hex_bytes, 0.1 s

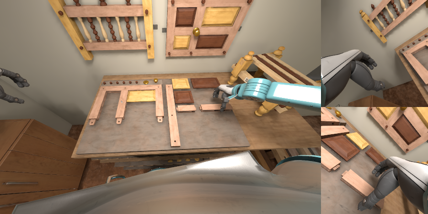R 320 471 375, -1 100 2, -4 -2 100, 83, tips 15 -19 120, 21 80 125, 4 79 125. L -497 281 262, -6 98 20, 29 21 -93, 54, tips 15 -12 125, 21 -81 126, 4 -82 125. Base. Head -11 55. Camera 567, 0 82 57, 100 0 0

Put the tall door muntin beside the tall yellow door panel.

7D87F18728008008003AB80083B8138008008008008008008008008008008008006EF800800800800800800800800800800800800800800
